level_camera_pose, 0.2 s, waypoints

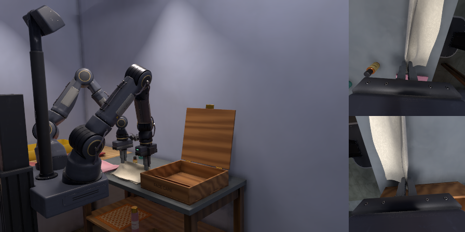R -153 426 1388, 1 100 0, 69 -1 73, 5. L -301 425 1529, 0 100 0, -69 0 -73, 5. Base. Camera 494, 0 12 99, 100 3 0
R462607597501600500569499573005 L425606632500600500431500427005 B500500500

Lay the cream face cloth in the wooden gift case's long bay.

R461593595500600500569500573001 L424593630500600500431500427000
